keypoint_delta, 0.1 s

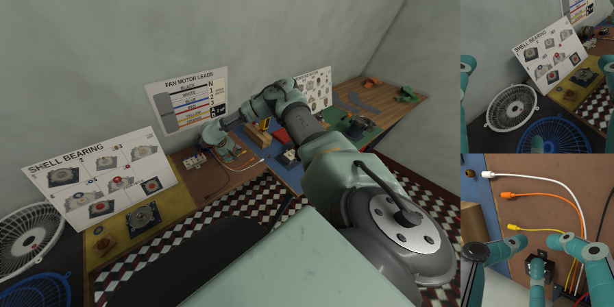R 13 588 536, 36 87 33, -93 38 1, 27, tips 0 -21 146, 19 10 147, -19 11 146. L -568 300 -137, 2 25 97, 98 -21 3, 142, tips 0 82 147, 71 -41 147, -71 -41 147. Base. Head -33 48. Camera 676, 0 74 67, 100 0 0

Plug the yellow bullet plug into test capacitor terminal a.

R519516539517479513536491494t500500500i499499499m501500500 L500500500500500500500500500 B500500500 E501500
